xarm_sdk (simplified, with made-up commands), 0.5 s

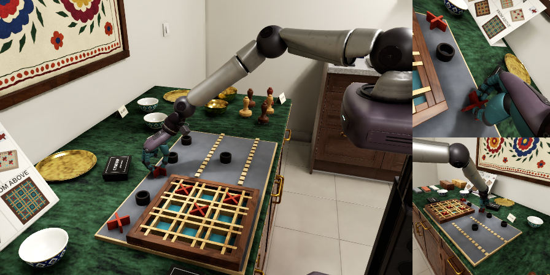R 721 31 48, 0 0 -100, 80 61 0, 20, tips 15 27 124, 24 63 125, 6 61 125, -10 40 65, -21 39 59. Base. Camera 256 861 643, 28 -84 -46, -95 -32 -1
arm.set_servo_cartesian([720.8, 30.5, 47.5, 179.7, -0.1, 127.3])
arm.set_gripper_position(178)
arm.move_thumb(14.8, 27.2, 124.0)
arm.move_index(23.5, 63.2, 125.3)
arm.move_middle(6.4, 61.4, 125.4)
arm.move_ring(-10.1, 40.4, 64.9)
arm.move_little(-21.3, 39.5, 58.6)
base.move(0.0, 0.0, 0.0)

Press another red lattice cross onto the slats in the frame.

arm.set_servo_cartesian([708.3, 53.7, 102.1, 179.7, -0.2, 125.3])
arm.set_gripper_position(27)
arm.move_thumb(17.0, 47.6, 117.9)
arm.move_index(22.6, 52.9, 122.2)
arm.move_middle(5.8, 51.1, 121.2)
arm.move_ring(-10.0, 40.3, 59.0)
arm.move_little(-21.0, 39.7, 53.8)
base.move(0.0, 0.2, 0.0)
